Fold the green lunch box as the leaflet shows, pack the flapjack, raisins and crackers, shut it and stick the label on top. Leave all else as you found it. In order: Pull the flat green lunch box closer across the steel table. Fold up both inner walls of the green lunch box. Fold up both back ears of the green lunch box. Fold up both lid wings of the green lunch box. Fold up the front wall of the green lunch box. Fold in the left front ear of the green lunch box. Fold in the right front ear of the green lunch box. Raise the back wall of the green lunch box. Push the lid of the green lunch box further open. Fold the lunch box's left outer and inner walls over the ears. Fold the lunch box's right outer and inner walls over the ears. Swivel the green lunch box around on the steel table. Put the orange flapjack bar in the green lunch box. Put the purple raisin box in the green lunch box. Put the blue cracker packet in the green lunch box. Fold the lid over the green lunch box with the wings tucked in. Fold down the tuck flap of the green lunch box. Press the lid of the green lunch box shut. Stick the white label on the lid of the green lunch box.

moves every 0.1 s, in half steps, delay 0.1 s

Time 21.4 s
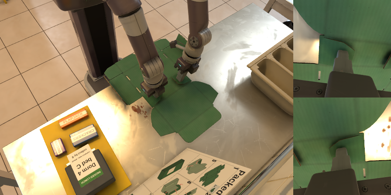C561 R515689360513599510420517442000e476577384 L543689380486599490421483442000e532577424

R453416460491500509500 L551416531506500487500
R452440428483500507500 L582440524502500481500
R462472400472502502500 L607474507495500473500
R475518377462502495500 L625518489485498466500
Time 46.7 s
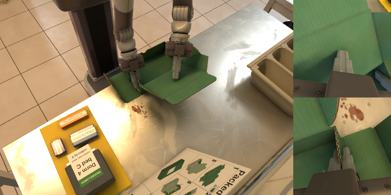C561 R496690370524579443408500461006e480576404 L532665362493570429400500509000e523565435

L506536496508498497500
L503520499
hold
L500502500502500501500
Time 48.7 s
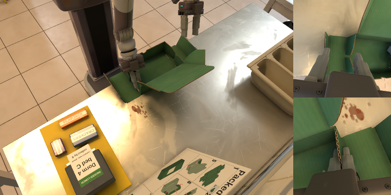C561 R496690370524579443408500461006e480576404 L552661419505581441413474457050e537547463

L513586511506488505500
L505588467504494502480
L501582447
L503568453501500498460
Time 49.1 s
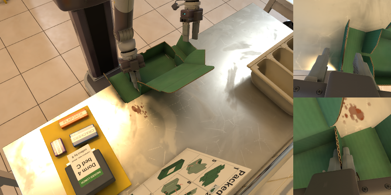C561 R496690370524579443408500461006e480576404 L556677422506583445420472448050e545561460

L503540470499500497470
hold
hold
L501506494501500498500
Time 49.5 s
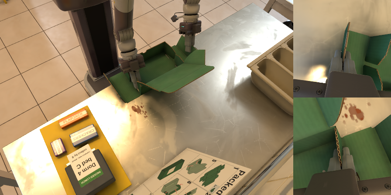C561 R496690370524579443408500461006e480576404 L556685417507583445419472448006e545569454

L499494493507500490500
L496480489512498479500
L490464484518500471500
L483456481523500467500
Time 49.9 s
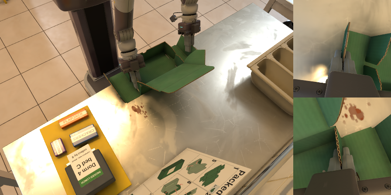C561 R496690370524579443408500462006e480576404 L556684416514585449418481447006e540567453

R498520499 L475456474524500463500
L469460472524500463500
L467468471520500467500
L469476472518502471500
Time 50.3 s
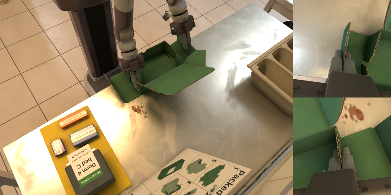C561 R497690369523580444407500462007e480575404 L552675414538586466417515446007e522559447

L481486480512500479500
hold
L498500490
hold
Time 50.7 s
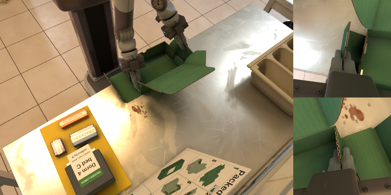C561 R497690369523579443408500462006e480576404 L548672411551582475421534449007e514557439

L500500491497500501538
hold
hold
hold
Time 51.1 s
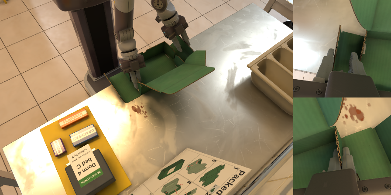C561 R497690369523579443408500462006e480576404 L548672410551582474421533449045e514558439

L500500500497500501540
L499506506495500511540
L499514515491500524520
L499520521488500534500
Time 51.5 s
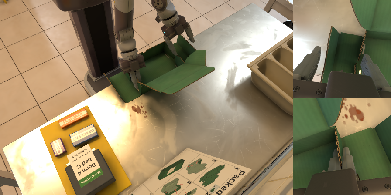C561 R496690369524579443408500461006e480576404 L547672411549583472420530448085e515557440

L498520523487500536500
L499520524488500534500
L500518522488500534500
L499516511489500537500
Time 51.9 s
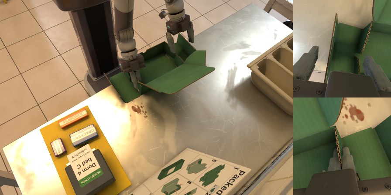C561 R496690369524579443408500461006e480576404 L547677416527589464416504446094e522559451

L498516499489502541500
L495516496488504543500
L495516496487504545500
L497518496484506552500
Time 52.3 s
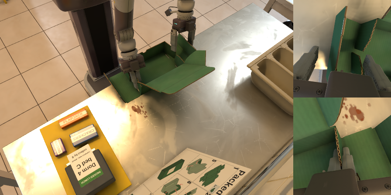C561 R496690369524579443408500461006e480576404 L546680417500590457418475448094e537560451

L498518499480508555500
L491512500486506538500
L483502494495502515500
L471496482
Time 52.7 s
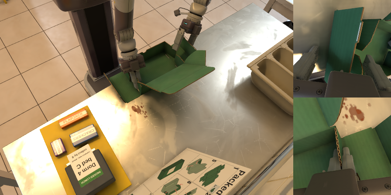C561 R497690369524579443408500461006e480576404 L546683417469580448431444455094e555569453

L465490476499500502500
L472476480497502505500
L479462483493502510500
L476456480489500513500
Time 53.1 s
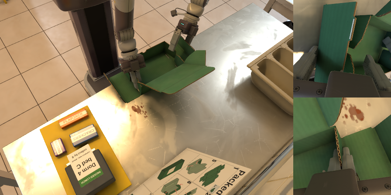C561 R497690369523579443407500462006e480576404 L541680414467579448432442455094e552567451

L471456477489500513500
L469462476491502514500
L469470476491502514500
L469478476489500513500
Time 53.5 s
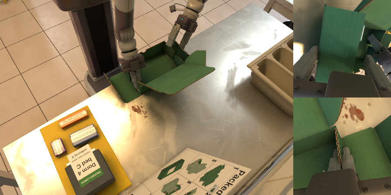C561 R497690369523579444408500462006e480575404 L535672410460573444437434459094e550562450

L472486480490500511487
L486506489498500504500
L502526496505498489484
L508538488512492461500
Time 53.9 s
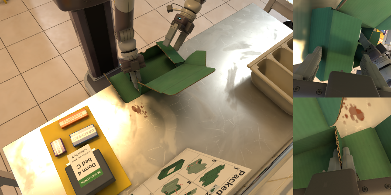C561 R497690369523579444408500461006e480575404 L531669407456568441441428462081e548563449

L504540473517486437493
L505540476519486429500
L506542478516490434488
L511544486512492443500
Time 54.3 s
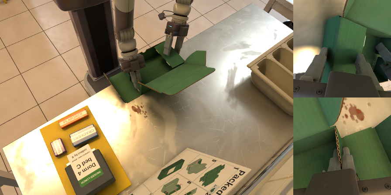C561 R497690369523579444408500462006e480576404 L533677404490584446423459451059e534561442

L512544484504494451490
L517538488499496460487
R500520500 L517532488497500470490
R500518500 L520524494497500474495
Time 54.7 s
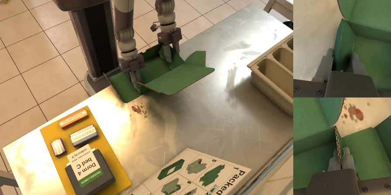C561 R496690369523579444408500462006e480576404 L537684402526583451416494446036e519568437

R500516500498498499500 L521518499501500474500
R500514500500498500500 L519512507508500475500
R500510500502498501500 L514514509511500477500
L512520508509498482500
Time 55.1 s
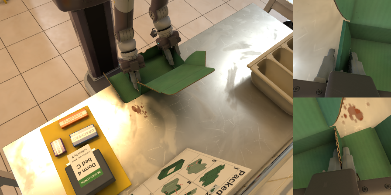C561 R496690369523580444408499462006e480575404 L540687402540578452416510447031e516574434

R502510501502498501500 L508524506
L505526504
L505524504
L505524503
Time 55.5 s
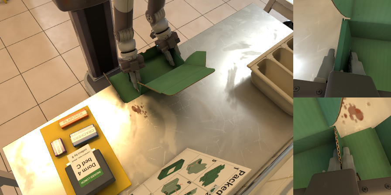C561 R496690369523580445408500461006e480575403 L541688402546577456417519447031e513575432

L505524503
hold
hold
L505522503495500496490
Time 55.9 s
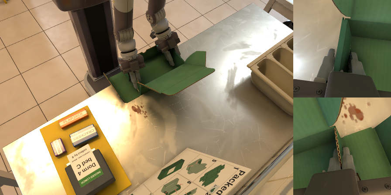C561 R496690369523580445408500461006e480575403 L541689402545578457417519447031e514575432

L505522503495500496490
L508522502494502495490
L506522501494502495490
L504520500495502493490
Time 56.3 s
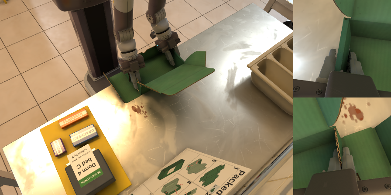C561 R496690369523580445408500461006e480575403 L541689403545579458417518446027e514575432

L498518499495502493490
L493514497495504493490
L491510496495504493490
L493506497495502491490
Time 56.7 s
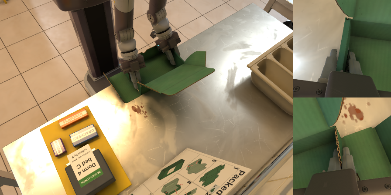C561 R496690369522580445408500462006e480575403 L541689403544579457417517446023e514575432

R500510500 L493506497496502489490
L492506494496502489490
hold
hold
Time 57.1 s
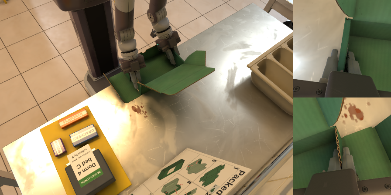C561 R496690369522580445407500462006e480575403 L541688403543579457417516447020e514574433

L495510496496502489506
L497514501
L497518501
L496520503497500492510
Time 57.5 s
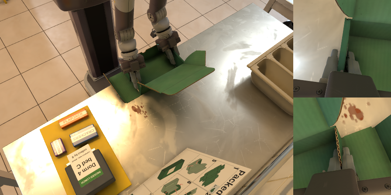C561 R496690369522580445408499462006e480575403 L541688403543578456417516447020e514575433

L496522503499500493505
L496518503497498492500
hold
hold
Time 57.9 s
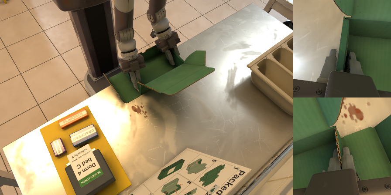C561 R496690369523580445408500462006e480575403 L540689403544579456416518448025e514575432

L499518502
L499520502
hold
hold
R500504500 L498514495483496512495
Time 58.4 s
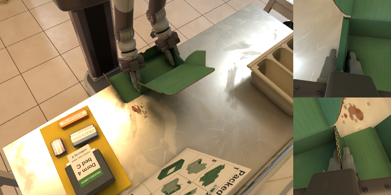C561 R496690369523580445408500462006e480575403 L540689403544579456416518448025e514575432

R497500501500498500510 L498508490474496527485
R499498502 L500506491477498520500
hold
hold
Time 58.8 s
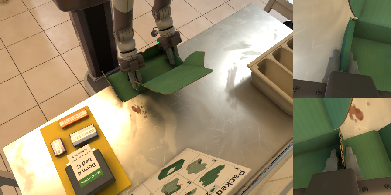C561 R496690369523580445408500461016e479575403 L539689402532580450416500446014e519574436

R500494500 L506510496494500495500
R496460505e500496500 L506510496494500495495e494520513
R489422510503498499533e474420512
R470396508510494494500
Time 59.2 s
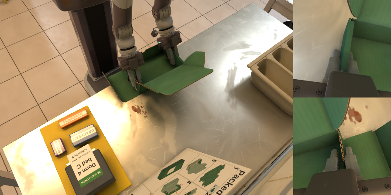C561 R495684370524580445408500461016e479572404 L539689402533579449416500446014e519574437

R445396498517488488500
R411424486519484484500 L504510497
R383460481520484485500
R375500484520484485500
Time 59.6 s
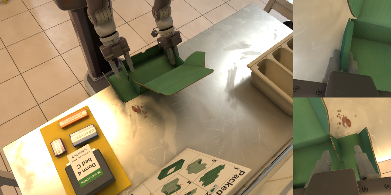C561 R481666370536583457413513453049e460550400 L539689402533579449416500446014e518575438

R392532486520486485500
R455566483514490489500
R520586476507496495480
R549584477
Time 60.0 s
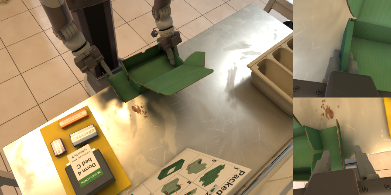C561 R466675366548583471419528448049e438555383 L539689402533579449416500446014e519575438

R545570480499500502465
R528540489
hold
R506516501
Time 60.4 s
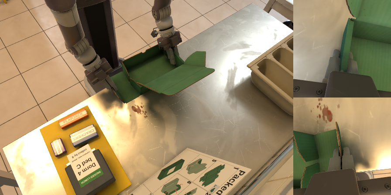C561 R472685362548583471419528448007e445568379 L540689402533579449416500445014e518575437

R506514501
R510504503495500511500
R513490504487498523500
R521472508480498533500
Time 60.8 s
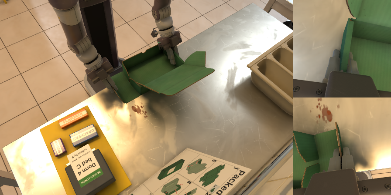C561 R473684363543584468418523448006e446567380 L540689402533579449416500446014e518575438

R526458510476498537500
R532456517475500539500
R536460522474500541500
R536468522476500537500
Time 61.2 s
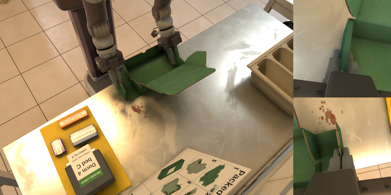C561 R477677365519586453416490446006e460559394 L540689402534579449416500445014e518575438

R533476520479500530500
R522486515488500516500
hold
R505498503498500499500
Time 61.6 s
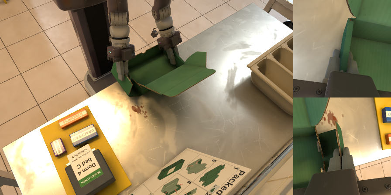C561 R481672368503582443421467449006e473556405 L540689402534579449416500445014e518575437

hold
hold
R505498503499500497538
hold
